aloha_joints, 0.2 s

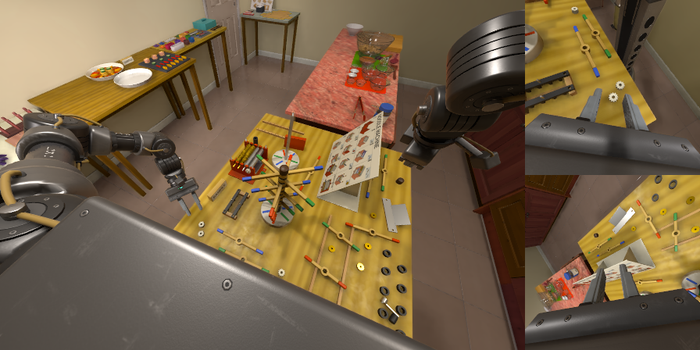R joints 129 16 -124 117 -74 0 117, 547 -223 420, 41 -29 -86, -81 32 -49, 26. L joints 65 66 -106 92 -61 32 160, 296 399 102, -40 -57 -72, -77 63 -8, 38. Torso joints 934. Base. Head 22 54. Camera 118 28 760, 55 22 -81, 37 -93 0
[1.130, 1.156, -1.843, 1.603, -1.063, 0.559, 2.793, 0.35, 2.247, 0.276, -2.161, 2.042, -1.294, 0.006, 2.034, 0.23, 0.934, 0.000, 0.000, 0.000, 0.384, 0.942]

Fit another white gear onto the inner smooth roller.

[1.115, 1.107, -1.863, 1.558, -1.100, 0.560, 2.805, 0.35, 2.247, 0.276, -2.161, 2.043, -1.294, 0.006, 2.035, 0.23, 0.934, 0.000, 0.000, 0.000, 0.383, 0.942]
